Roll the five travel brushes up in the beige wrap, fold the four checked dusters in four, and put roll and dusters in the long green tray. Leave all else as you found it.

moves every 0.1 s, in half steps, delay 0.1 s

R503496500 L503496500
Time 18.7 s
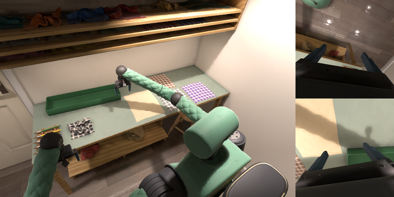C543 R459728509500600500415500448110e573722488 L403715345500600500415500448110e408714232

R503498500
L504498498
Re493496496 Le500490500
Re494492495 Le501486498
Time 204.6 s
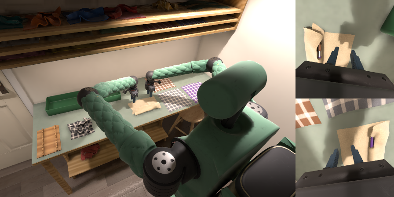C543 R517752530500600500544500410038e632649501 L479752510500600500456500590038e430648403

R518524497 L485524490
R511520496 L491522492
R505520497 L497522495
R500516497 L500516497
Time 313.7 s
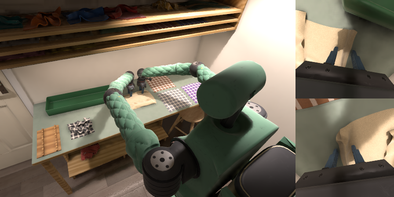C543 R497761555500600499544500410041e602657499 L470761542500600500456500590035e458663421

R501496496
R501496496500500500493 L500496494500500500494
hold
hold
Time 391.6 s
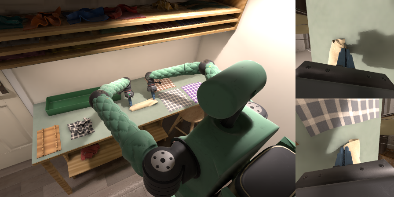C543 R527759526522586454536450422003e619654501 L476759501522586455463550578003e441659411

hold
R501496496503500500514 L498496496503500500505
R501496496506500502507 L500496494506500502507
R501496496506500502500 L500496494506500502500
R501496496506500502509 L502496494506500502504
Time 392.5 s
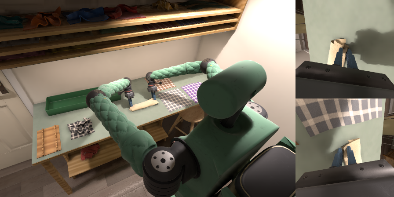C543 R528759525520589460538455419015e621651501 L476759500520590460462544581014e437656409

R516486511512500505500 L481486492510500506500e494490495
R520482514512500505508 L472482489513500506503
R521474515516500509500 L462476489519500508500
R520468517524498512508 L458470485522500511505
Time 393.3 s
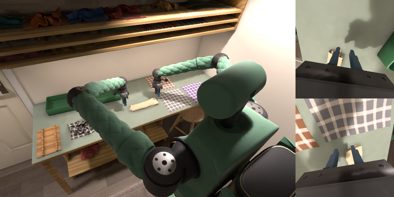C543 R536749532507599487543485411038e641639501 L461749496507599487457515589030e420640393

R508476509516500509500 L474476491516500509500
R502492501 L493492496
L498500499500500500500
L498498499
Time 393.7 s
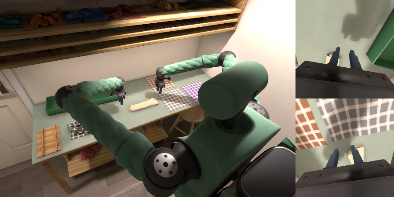C543 R538744534500600499544499410038e648635500 L455744494500600500456500590030e414633387

hold
R501494496502500501500
L500494494
L500494494
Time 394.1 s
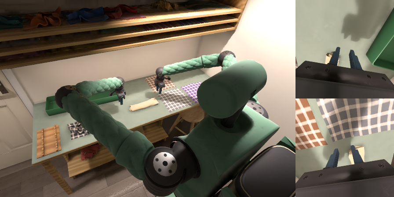C543 R538744535500600499544500410038e648635500 L455744494500600500456500590030e414633386

hold
hold
R500496497
hold
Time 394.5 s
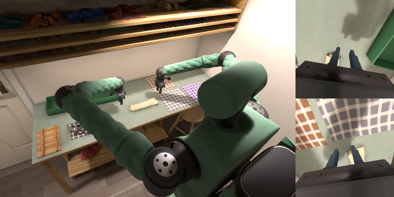C543 R538744535500600500544500410038e648635500 L455743494500600500456500590030e414633386

R488494487500500500497 L491496492500500500497
R464494469 L475494484
R443494453e435506508 L459494478500500500497e489510485
R431494446501500498497 L451494474e487508481
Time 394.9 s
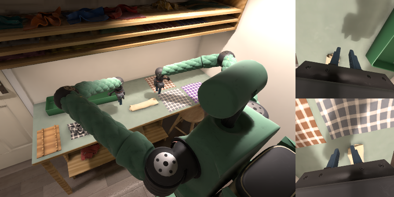C543 R536744533500600499544500410035e646635500 L453743493500600500456500590027e412633384

R426492442501500498494 L448492471e486510480
R423492439500500500500 L447492470e486510480
R420492437499500502497 L445494469500500500496e486512480
R418492435 L442494469e484514476
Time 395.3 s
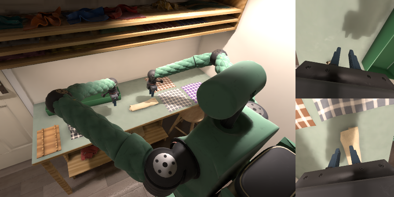C543 R518743520500600500544500410029e632634501 L441742487500600500456500590026e407631377

R418492435500500500497 L442492469e485512477
R417492434 L442492469e485512474
R415492433500500500497 L439492469500500500496e485516474
R414492434 L439492469e488512480
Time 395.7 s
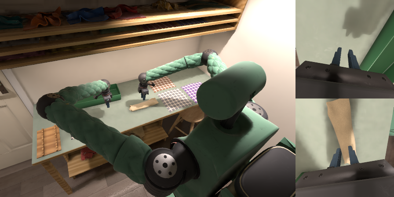C543 R499742506500600499544499410023e615634501 L428741481500600500456500590022e402631368

R417492434 L441492468
R417492434 L442490469
R418494435502500501495e405522479 L442492469500500500496
R418494433e403516475 L442494469e492514482
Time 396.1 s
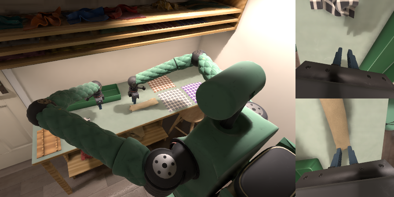C543 R480741492501600499544499410020e597635499 L414740474501600500456500590018e398631359

R420494434500500500497e406518472 L442494469e493512486
R420494434e407522470 L441492471e495510488
R424496435499500502497e411522466 L444494470500500503496
R427496438 L447496470
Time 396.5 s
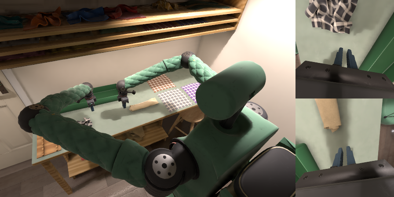C543 R461740478501600500544499410012e577636493 L400740468501600500456500590014e395631352

R426496439 L447496470
R426498436502500501500e414526456 L444498470
R425500433e411526450 L441500471
R427500435e414526447 L442500469
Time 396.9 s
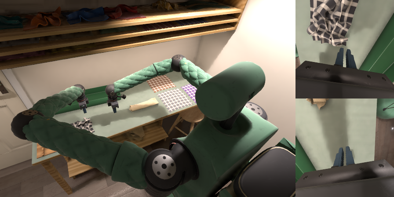C543 R443740464500600499544499410009e560639486 L387740461500600500456500590010e392632344

R428502433500500500503e415532443 L442500469500498500497
R428502433500500500503e416532438 L444500470
R434502441500500503491 L450502473500500500490
R439504445 L451504474
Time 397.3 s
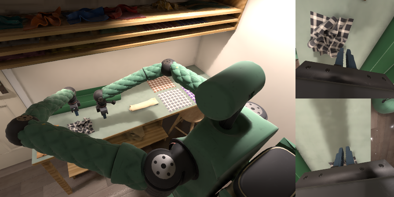C543 R427741450501600499544499410009e543642475 L374741455500600500456500590003e390633339

R448506453 L459504478
R457506461500500500500e442530445 L463506479e504520514
R464514469 L469512481
R470524474 L473522485
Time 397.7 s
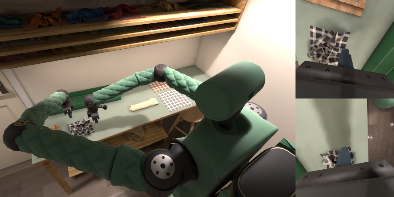C543 R414743439501600499544499410000e532646465 L364743450501600500456500590000e389635336

R476534482 L479534487
R482536487 L484536491
R489528491 L491528492
R498510496 L498508496
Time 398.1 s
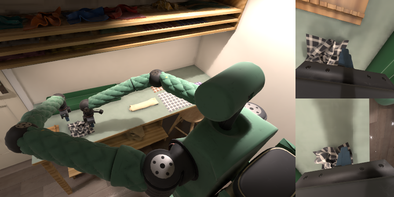C543 R408751435501600499544499410000e526652459 L358751448501600500456500590000e389640336

hold
L504494498
hold
R501498498
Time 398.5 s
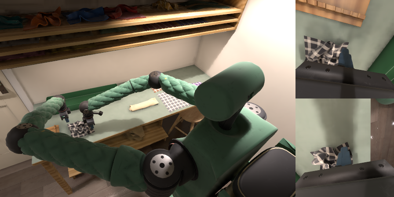C543 R407752434500600499544499410000e525654458 L357752447500600500456500590000e389641336

R501498498
L503498503
R504496501 L505498504
hold
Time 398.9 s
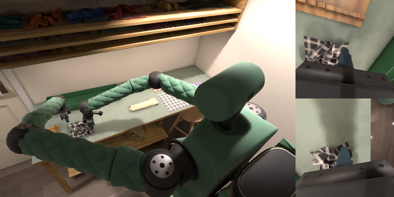C543 R407753434500600499544499410000e525654458 L357753447500600500456500590000e389641336

hold
hold
hold
R501508498 L501508498
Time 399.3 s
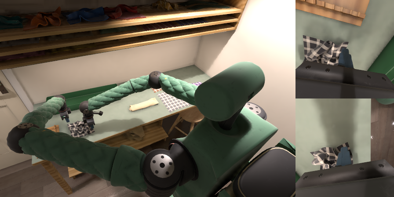C543 R407753434500600499544499410000e525654458 L357753448500600500456500590000e390641337

R501522498e482528474 L500522497e510526532
R500530497 L501530496
R500530497 L501528498
R501530496 L500526497
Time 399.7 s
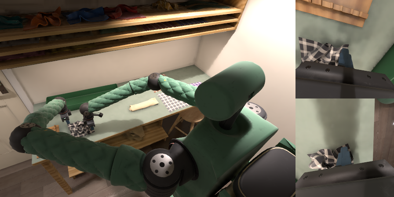C543 R407758434500600499544499410000e524656456 L357758447500600500456500590000e390643338

R501522498 L500520497
R503510500 L503508497
L503500497
hold
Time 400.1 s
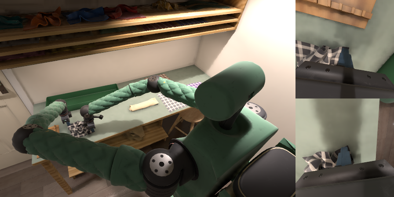C543 R406762434500600499544499410000e524660455 L357762447500600500456500590000e390646339

hold
R516502500 L503498505
R527502499 L504498511
R536502502 L505498515
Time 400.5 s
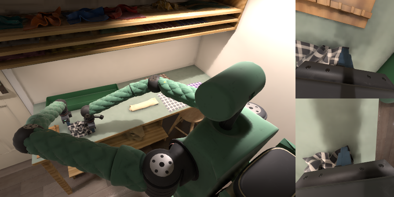C543 R408762434500600500544500410000e524660455 L357762448500600500456500590000e391646340

R541502501e511504512 L507498516
R546502502 L507498516
R547502501 L507498519
R547502501 L507498519
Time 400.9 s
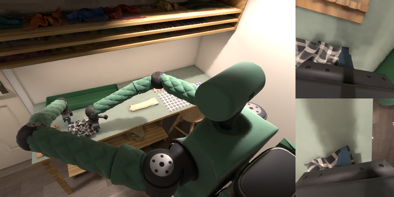C543 R416762434500600500544500410000e529657461 L357762451500600500456500590000e391647343

R548502502 L506498521
R548502502 L506498521e516520546
R550502500 L507498522
R548502502e518504516 L507498522
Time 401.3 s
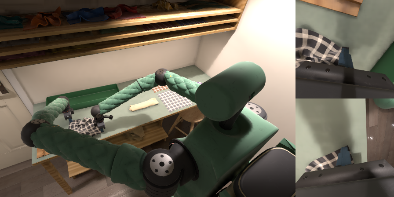C543 R425762434500600500544500410000e536655468 L358762456500600500456500590000e393648347

R546502502e515502513 L506498518
R543502502 L507498516
R538502501 L507498516
R534502500 L507498514
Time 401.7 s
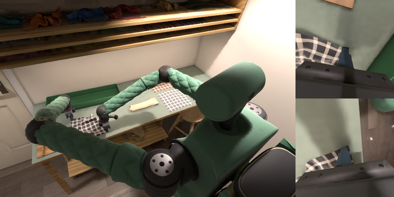C543 R434762435500600500544500410000e541652473 L359762460500600500456500590000e394649351

R530502499 L505498510
R520502498 L503498505
hold
hold
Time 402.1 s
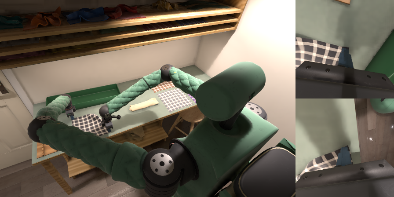C543 R438762435500600499544500410000e545651476 L359762462500600500456500590000e395649353

hold
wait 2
R506482502 L503478497
R508462507 L504458493
R501450517e502482501 L508450481e495484496
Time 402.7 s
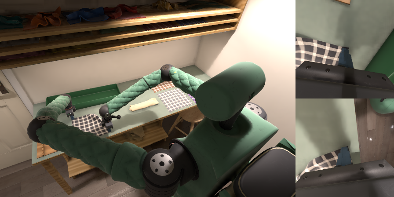C543 R438761435500600499544499410000e545650476 L359761462500600500456500590000e395648353

R495448530 L516450463
R485452551 L525454440
R477460573 L535462419e478480434
R471468583 L540470410e482480429
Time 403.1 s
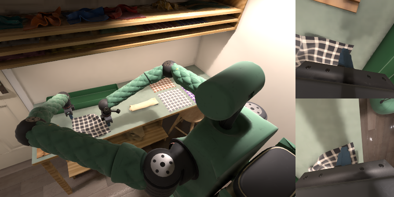C543 R436751442500600499544499410000e547645478 L362752454500600500456500590000e391640342

R468474580 L543480413e486486430
R464482579 L547492411e489494430
R460490574e465528473 L550498414e492500435
R456492567e456528465 L550502417e493506441
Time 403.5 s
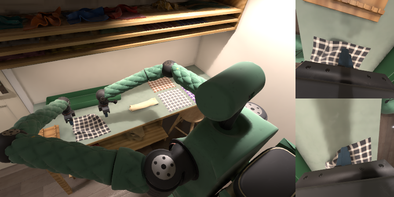C543 R429746460501600499544499410000e547645478 L371748435500600501456499590000e387634322

R455490559e453534460 L547506424e497518445
R460498550e450542457 L539514436e495536454
R465500538e451536456 L530514452e495532472
R471506528 L522522469
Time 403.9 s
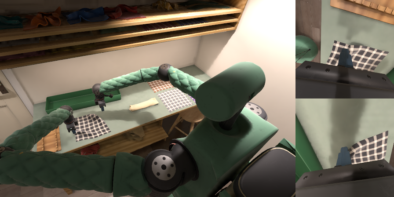C543 R419745474501600499544499410000e540649472 L380750419500600500456500590000e385636305

R476514519 L518528479
R489510509 L509518489
hold
R503494500
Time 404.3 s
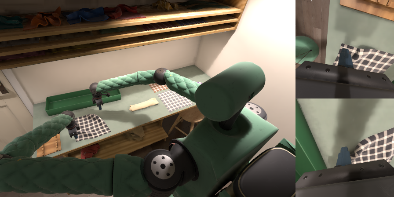C543 R413748479501600499544499410000e535653467 L383755414500600500456500590000e385639301

hold
hold
hold
L503510500
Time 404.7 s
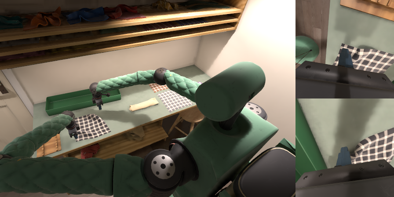C543 R413748479500600499544499410000e535653467 L383755414500600500456500590000e385639301

L503522500
L506528500
L506528500
L503518500
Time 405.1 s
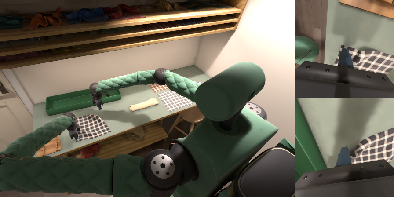C543 R413748479500600499544499410000e535653467 L384760414500600500456500590000e385641303

L503506500
L504498498
L504500495
L506500487
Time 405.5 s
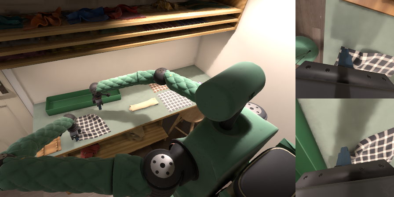C543 R413748479500600499544499410000e535653467 L384762414500600500456500590000e385642304

L510500479
L510500477e500502500
L507500477
hold
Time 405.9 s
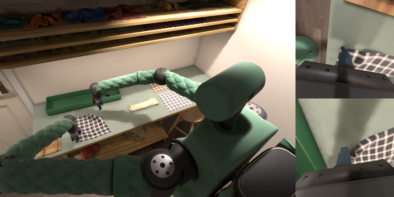C543 R413748479500600499544499410000e535653467 L385762411500600500456500590000e385642301

hold
hold
L503484500500500500514
R503496497500500500514 L503468503500500500511
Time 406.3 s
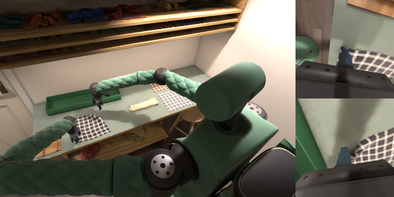C543 R413748479500600499544499410000e535653467 L385762410500600500456500590000e385642300

R502496494500500500508 L501462508
R505496488502500501518 L499462520499500502507
R506498466 L498468546
R507498440500500500514 L497472568500500500521e499498581
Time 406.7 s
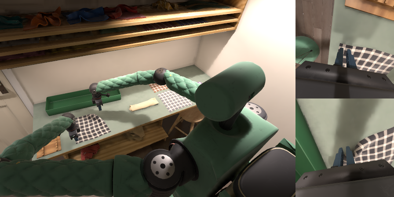C543 R413748478500600500544500410017e535653467 L385756412500600500456500590011e385640300

R506502429 L496480578e501500591
R506504426500500500504 L493484579500500500504e504506590
R505508436 L497494566e506512582
R503512450 L497500550e507514569
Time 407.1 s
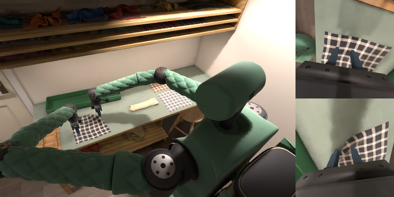C543 R414749463500600500544500410035e535651467 L383752428500600500456500590036e386638315

R503518460 L496504539
R502520470 L495506530
R503510484e481522479 L498504517
R502500494500500500503e484516481 L502500504502500501503
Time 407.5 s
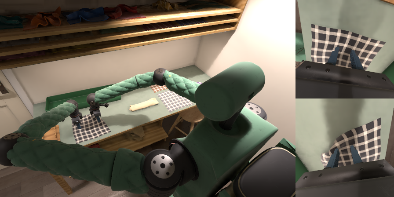C543 R414753454500600500544500410035e533653466 L382754438501600500456501590036e387640324

Re486516483
R504496498
hold
hold
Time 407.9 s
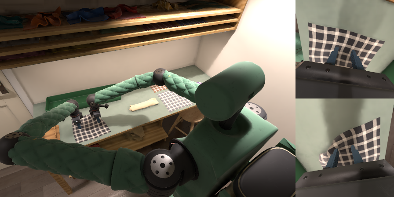C543 R414754454500600500544500410038e533653465 L382754439500600500456500590039e387640325

hold
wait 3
L501494498
R504494501 L503494497
L504494498
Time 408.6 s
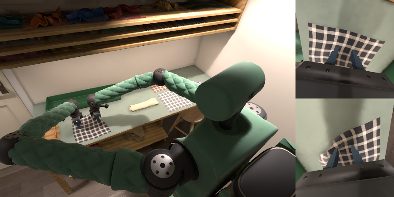C543 R414754454500600500544500410038e533653465 L382754438500600500456500590039e387640325

hold
hold
hold
R503504497 L503504500
R500512497 L503512500
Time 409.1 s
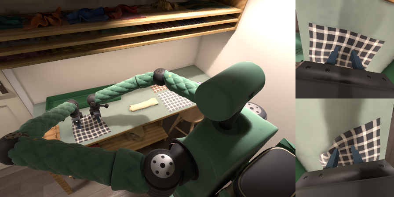C543 R414754454500600500544500410038e533653466 L382754438500600500456500590039e387640325

R498518499 L502518501
R498518499 L502518501
R500520497 L503520500
R500520497 L503518500
